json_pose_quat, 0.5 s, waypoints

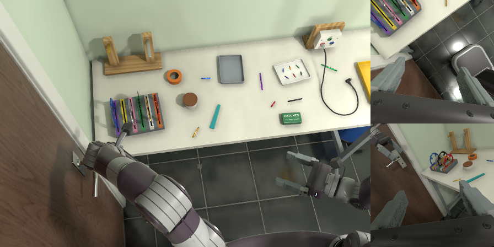R 332 -57 260, 51 83 -21, 81 -55 -22, 94. L 401 405 274, 26 -25 -93, -69 -73 0, 94. Base. Camera 17 278 1365, 41 -4 -91, -10 -100 0
{"right": {"position": [0.332, -0.057, 0.260], "rotation": [0.366, -0.717, -0.303, -0.509], "gripper": 0.094}, "left": {"position": [0.401, 0.405, 0.274], "rotation": [0.070, 0.914, -0.363, 0.170], "gripper": 0.094}, "base": [0.000, 0.000, 0.000]}

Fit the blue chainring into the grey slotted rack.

{"right": {"position": [0.334, -0.057, 0.259], "rotation": [0.367, -0.717, -0.303, -0.509]}, "left": {"position": [0.403, 0.404, 0.274]}, "base": [0.144, -0.028, -0.189]}
